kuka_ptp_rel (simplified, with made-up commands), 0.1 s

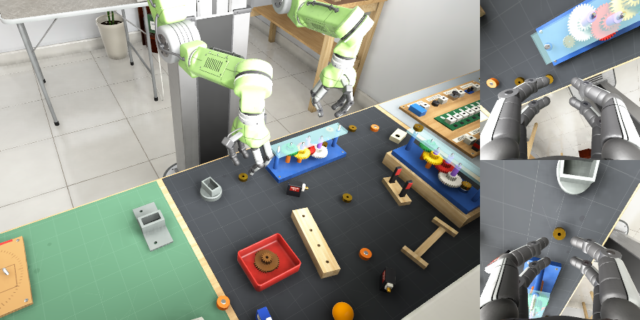R joints -9 -21 40 85 51 -131 -141, 403 -130 52, -2 5 -100, -95 -32 0, 33, tips 19 -25 146, 18 25 147, -18 25 146, -18 -24 146. L joints -6 -49 73 78 47 -131 118, 352 170 99, -3 1 -100, -44 -90 1, 33, tips 19 24 146, 18 -24 146, -18 -24 146, -18 24 147. Torso joints 737. Base. Camera 953 -506 688, -61 39 -69, 49 87 6

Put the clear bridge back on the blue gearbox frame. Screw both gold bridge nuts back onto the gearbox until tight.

R: GRIP(33.0)
L: PTP_REL {A1 2.21, A2 -0.16, A3 -1.23, A4 -0.39, A5 -1.40, A6 2.38, A7 1.87}
L: GRIP(33.7)
